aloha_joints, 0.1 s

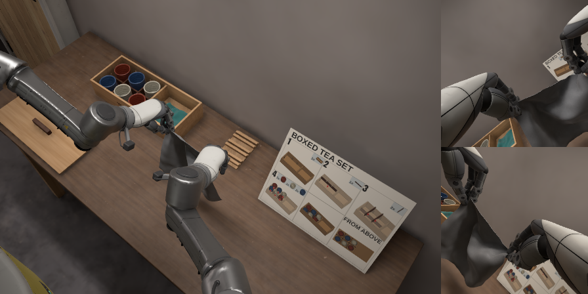R joints 116 71 -113 130 44 -48 94, 638 -140 338, 25 7 -96, 93 24 26, 0, tips 18 47 133, 26 58 135, 6 56 134, -11 52 131. L joints 120 56 -110 127 46 -59 111, 646 45 353, 30 -8 -95, -95 10 -31, 0, tips 18 -45 135, 27 -57 136, 6 -54 135, -11 -52 131. Torso joints 697. Base. Camera 224 -554 1300, 41 38 -83, 66 -75 -2
[2.087, 0.986, -1.921, 2.212, 0.800, -1.025, 1.933, 0.00, 0.018, -0.045, 0.135, 0.027, -0.057, 0.136, 0.006, -0.054, 0.135, -0.011, -0.052, 0.131, 2.028, 1.246, -1.968, 2.276, 0.774, -0.833, 1.637, 0.00, 0.018, 0.047, 0.133, 0.026, 0.058, 0.135, 0.006, 0.056, 0.134, -0.011, 0.052, 0.131, 0.697, 0.000, 0.000, 0.000]

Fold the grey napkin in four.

[2.090, 0.985, -1.920, 2.211, 0.804, -1.025, 1.932, 0.00, 0.019, -0.062, 0.129, 0.023, -0.044, 0.131, 0.006, -0.050, 0.133, -0.011, -0.052, 0.131, 2.008, 1.248, -1.959, 2.275, 0.766, -0.824, 1.661, 0.01, 0.019, 0.057, 0.129, 0.024, 0.049, 0.132, 0.006, 0.055, 0.133, -0.011, 0.052, 0.131, 0.697, 0.000, 0.000, 0.000]
